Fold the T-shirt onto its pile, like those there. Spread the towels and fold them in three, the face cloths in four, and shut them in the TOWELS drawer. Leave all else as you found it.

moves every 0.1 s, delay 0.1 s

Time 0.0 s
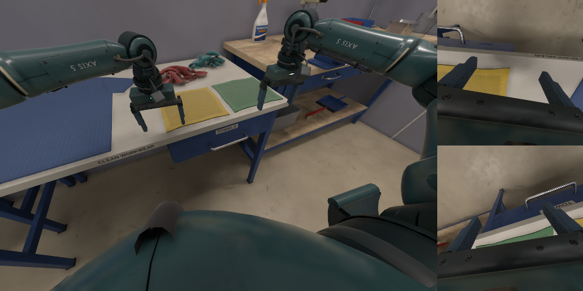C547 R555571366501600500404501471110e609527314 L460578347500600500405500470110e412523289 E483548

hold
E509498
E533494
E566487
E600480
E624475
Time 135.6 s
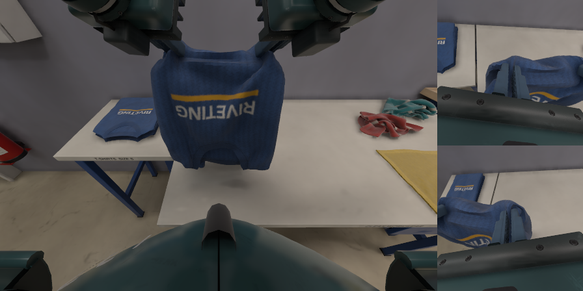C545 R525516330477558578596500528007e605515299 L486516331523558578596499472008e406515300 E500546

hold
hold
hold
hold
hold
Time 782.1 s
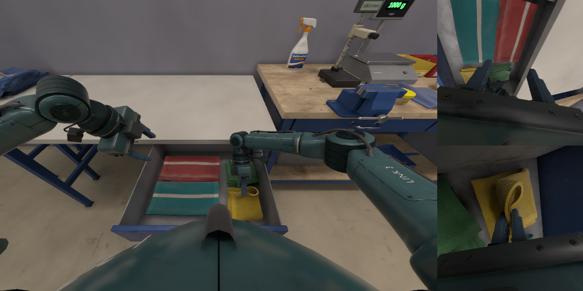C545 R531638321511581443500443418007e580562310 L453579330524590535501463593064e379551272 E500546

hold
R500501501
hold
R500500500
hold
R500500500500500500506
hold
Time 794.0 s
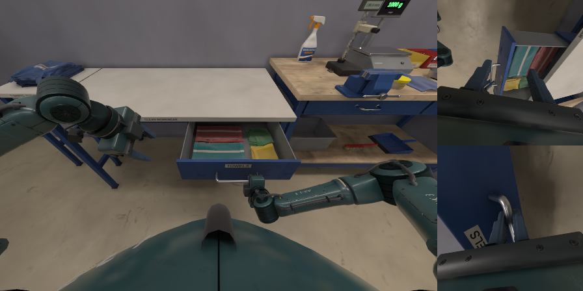C545 R540640341500559581501581441012e605570295 L453579330524590536501463593064e379551272 E500546

R500504523
R499504523
R499504523
R499504523
R499505523
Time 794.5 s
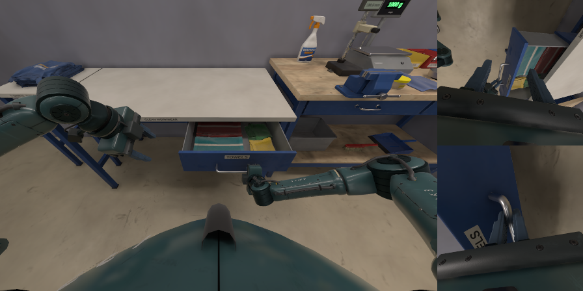C545 R540640353500559581501581441012e603569297 L453579330524590536501463593064e379551272 E500546

R499505523
R499505522
R499505522
R499505522
R499505523
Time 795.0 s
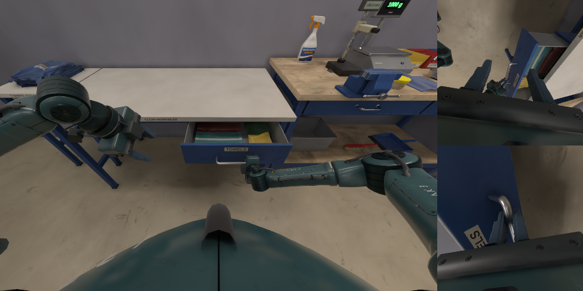C545 R540640365500559581501581441012e600568300 L453579330524590536501463593064e379551272 E500546

R499505522
R499505522
R499506522
R499506523
R499506522
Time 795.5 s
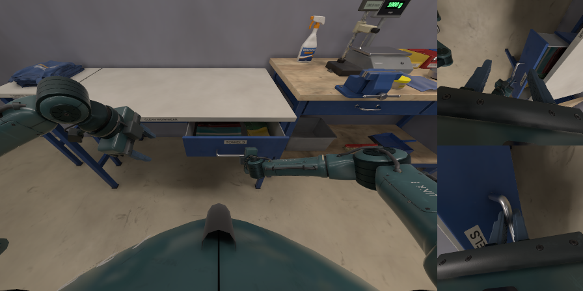C545 R540640377501559581501581441012e596567303 L453579330524590536501463593064e379551272 E500546

R499506522
R499506522
R499506522
R499507521
R499507521
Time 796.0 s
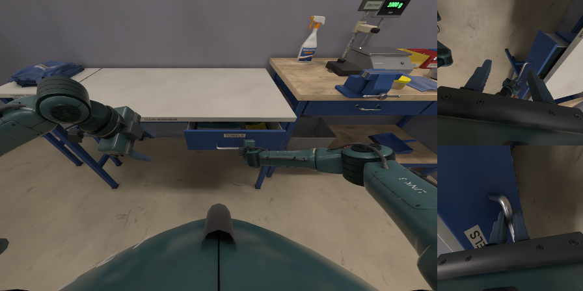C545 R540640389501559581501581441012e590567305 L453579330524590536501463593064e379551272 E500546

R499507520
R499507518
R499507515
R499507512
R499507507
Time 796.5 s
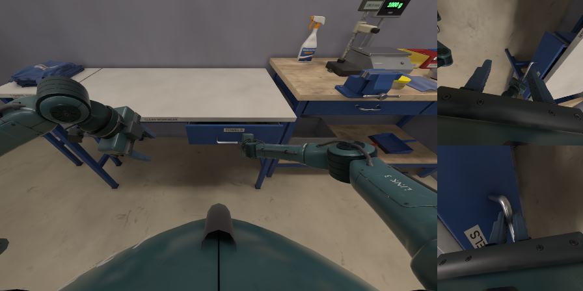C545 R541640399501559581501581441012e583568308 L454579330524590536501463593064e379551272 E500546

R499507503
hold
R499507500499501502500
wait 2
R499507501
R499507503
R499506504
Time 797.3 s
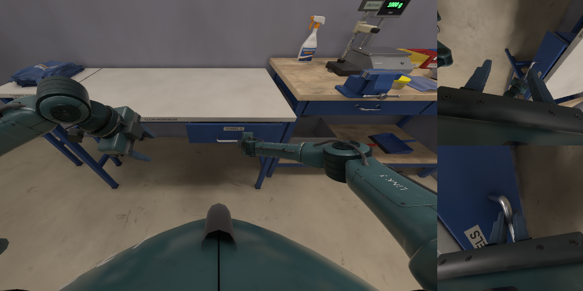C545 R541640401501558581501581442012e581568308 L453579330524590536501463593064e379551272 E500546

R499506505
R499505505
R499505505
R499505505
R499505506
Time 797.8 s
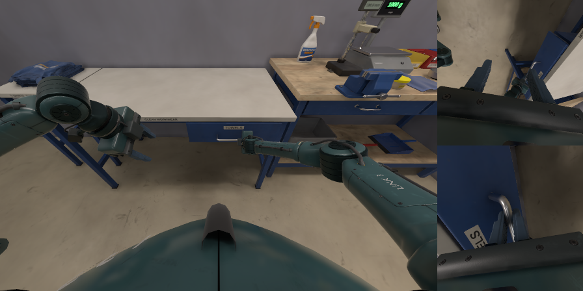C545 R541640404501559581501581441012e579568308 L453579330524590536501463593064e379551272 E500546

R499505506
R499505505
R499505505
R499505505
R499505505
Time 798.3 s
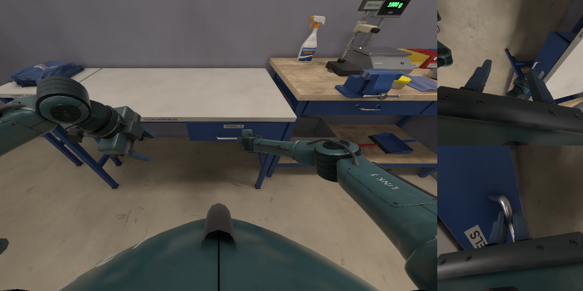C545 R541640407501559581501581441012e576569309 L453579330524590536501463593064e379551272 E500546

R499505505
R499505505
R499505505
R499505505
R499505506
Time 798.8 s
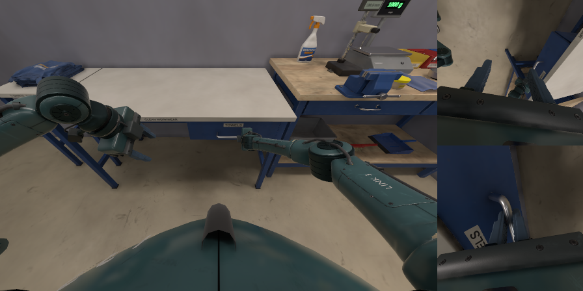C545 R541640409501559581501581441012e573569309 L453579330524590536501463593064e379551272 E500546

R500502501500500500500
hold
hold
hold
hold
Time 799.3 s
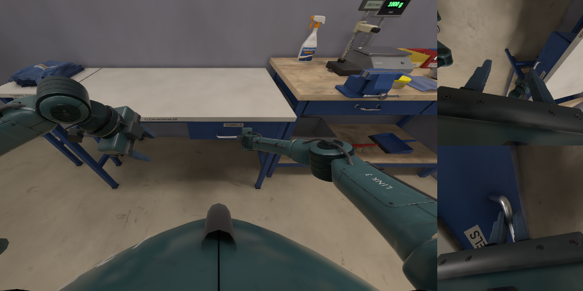C545 R541640409501559581502581441012e573569309 L453579330524590536501463593064e379551272 E500546

hold
R500500500500500500500
hold
hold
hold
hold
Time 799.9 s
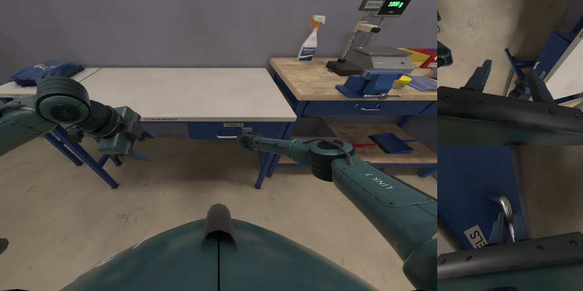C545 R541640409501559581502581441012e573569309 L453579330524590535501463593064e379551272 E500546

R500500500500500500512
hold
hold
hold
R500501500500500500514
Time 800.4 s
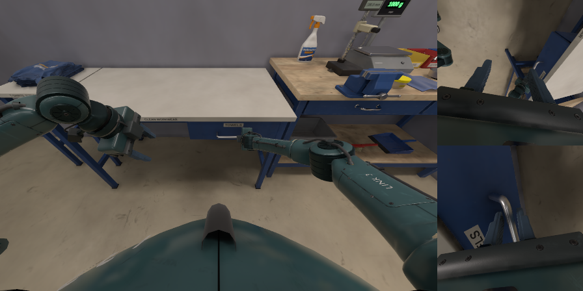C545 R541640409501559581502581441024e573569309 L453579330524590535501463593064e379551272 E500546

hold
hold
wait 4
R500499498
R500497495
R501493492
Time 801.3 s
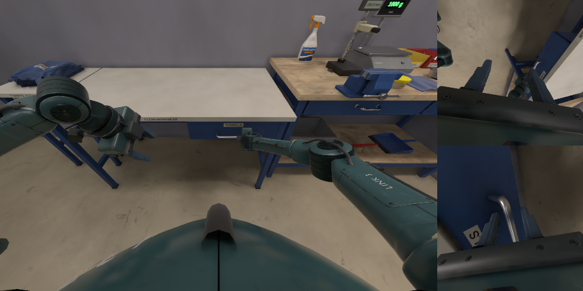C545 R540640409501559581502581441038e573569309 L453580330524590535501463593064e379551272 E500546

R500490488500500501503
R500486482
R501483476
R503482473499500500500
R506482472499500500506
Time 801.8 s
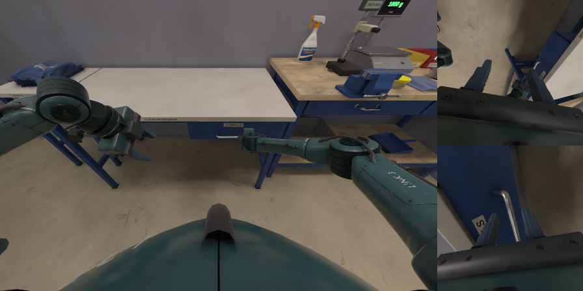C545 R541634400500559581501581441041e585565308 L453580330524590535501463593064e379551272 E500546

R509483472498500500500e529484493
R512484472497500500504
R514485472497500501500
R516486472497500501504
R516486472497500500500
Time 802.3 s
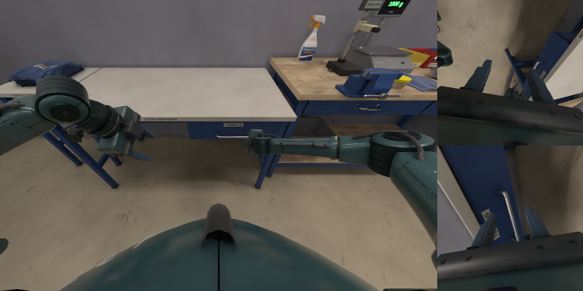C545 R546625385500562579500579438051e601557303 L453579330524590535501463593064e379551272 E500546

R516487472497500500504
R515489471497500500500
R515489470497500500503e522487484
R515489470
R515490470498500500503
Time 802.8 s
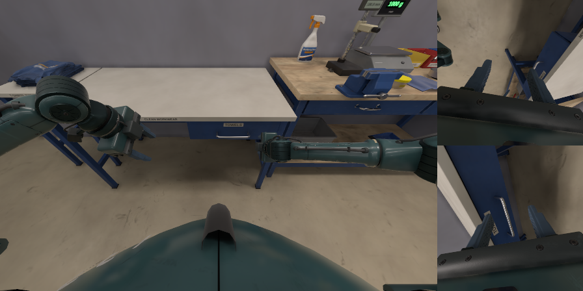C545 R554618369500566575500575434062e614551295 L453579330524590535501463593064e379551272 E500546

R515491470497500500500
R515491470497500500500
R515491470
R515492471498500500504
R514493474497500500500
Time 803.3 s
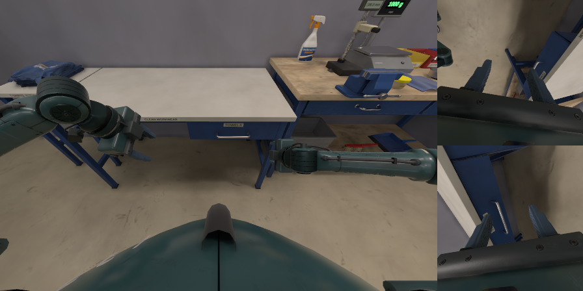C545 R562612353499569573500573431065e626547283 L453580330524590535501463593064e379551272 E500546

R511495479
R509497484
R506499490499501500500
hold
R500499499
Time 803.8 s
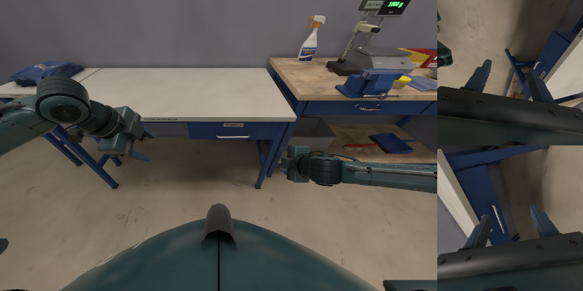C545 R568610342500571571499571429069e632545273 L453579330524590535501463593064e379551272 E500546

hold
hold
L499505502502499501500
L497512503504498502503
L494519505506497503500
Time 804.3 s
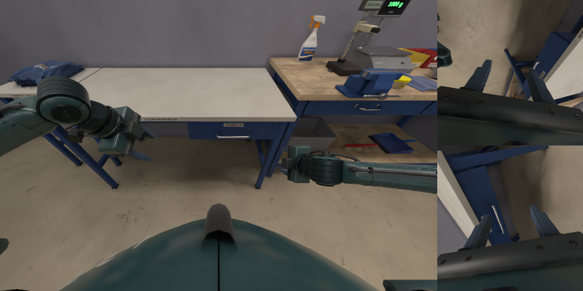C545 R568610342500571570499570429069e632545273 L453580330523590537500462593064e379551272 E500546

L492523506508497504500
L491527508510496505500
L491530508511496506500
L491531509511496506500
L491531509510496506503
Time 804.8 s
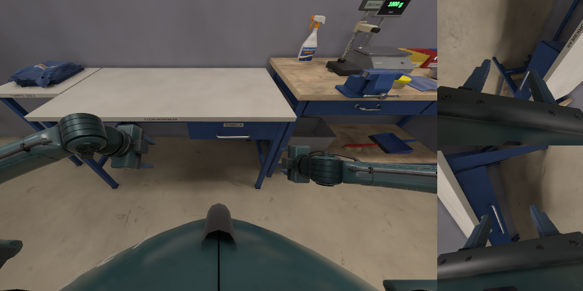C545 R568610342500571570499570429069e632545273 L449593334513585551499448586067e378555267 E500546

L491528508510496506500
L492525507509497506500
L494520506507498504500
L496513504505499503500
L497506502
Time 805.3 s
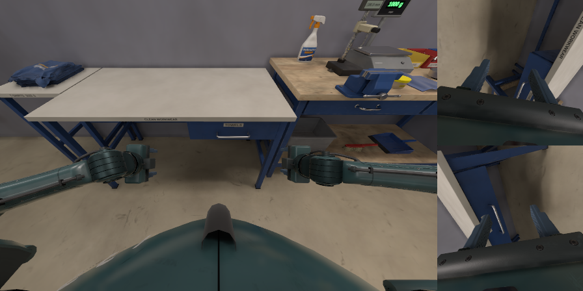C545 R568610342500571570499570429069e632545273 L445608338502576565500435576070e379562265 E500546

L499502501
hold
hold
hold
hold
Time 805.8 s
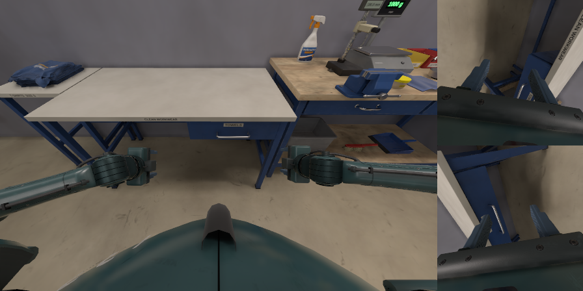C545 R568610342500571570499570429069e632545273 L444610338500574567501433574070e379563264 E500546

hold
hold
hold
hold
hold
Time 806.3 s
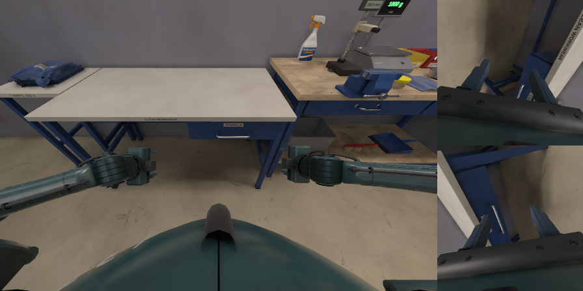C545 R568610342500571570499570429069e632545273 L444609338500574567501433574070e379563264 E500546

done
